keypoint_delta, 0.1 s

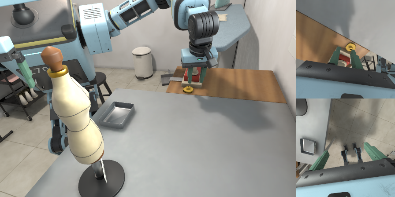R -395 218 425, 0 100 0, -97 0 -23, 110. L 143 349 615, -1 98 22, -100 -1 1, 32. Base. Camera 410, -5 56 83, 100 10 0

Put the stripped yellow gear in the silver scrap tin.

L485503502499499505499498513 B500500500
